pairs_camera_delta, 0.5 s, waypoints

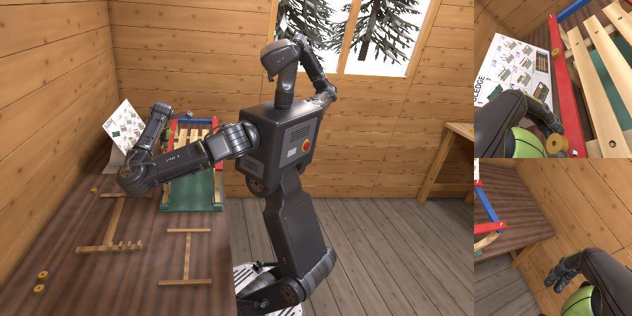R 195 -399 1480, -7 87 48, -58 -43 69, 34, tips 15 22 125, 24 71 126, 6 72 126, -10 40 66, -22 39 60. L -308 -50 1230, -8 87 48, 35 48 -81, 18, tips 15 -29 124, 24 -60 125, 7 -63 125, -10 -43 56, -22 -41 51. Base. Camera 831, 7 -87 -48

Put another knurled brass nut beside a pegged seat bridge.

R: position x=+0 y=+0 z=-1 grip=+1 thumb thumb_x=+0 thumb_y=+0 thumb_z=+0 index index_x=+0 index_y=+0 index_z=+0 middle middle_x=+0 middle_y=+0 middle_z=+0 ring ring_x=+0 ring_y=+0 ring_z=+0 little little_x=+0 little_y=+0 little_z=-1 | L: position x=+0 y=+11 z=+6 rotation rx=+0.2 ry=+0.0 rz=+0.0 grip=-15 thumb thumb_x=+1 thumb_y=-13 thumb_z=-4 index index_x=-1 index_y=+5 index_z=-1 middle middle_x=+0 middle_y=+7 middle_z=-3 ring ring_x=+0 ring_y=+0 ring_z=+0 little little_x=+0 little_y=+0 little_z=+0 | base forward=+0 left=+0 turn_left=+0.0
